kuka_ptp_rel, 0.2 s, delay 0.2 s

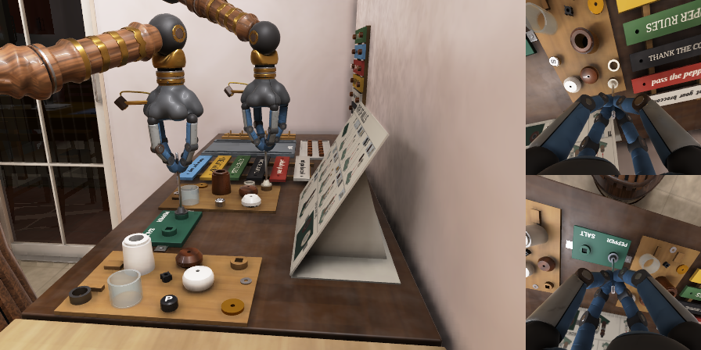R joints 21 33 -75 96 32 -103 -1, 565 46 144, 0 0 -100, 50 87 0, 1, tips 0 -11 178, 11 0 179, 0 10 179, -10 0 179. L joints 41 73 -109 76 76 -67 -19, 743 276 141, 0 0 -100, -50 86 0, 1, tips 0 10 178, 10 0 179, 0 -10 179, -10 0 179. Torso joints 563. Base. Camera 863 -802 390, -11 95 -30, 99 11 -1

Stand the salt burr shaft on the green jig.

R: GRIP(0.0)
L: PTP_REL {A1 -0.04, A2 0.06, A3 0.10, A4 -0.04, A5 0.07, A6 -0.10, A7 -0.06}
L: GRIP(0.0)
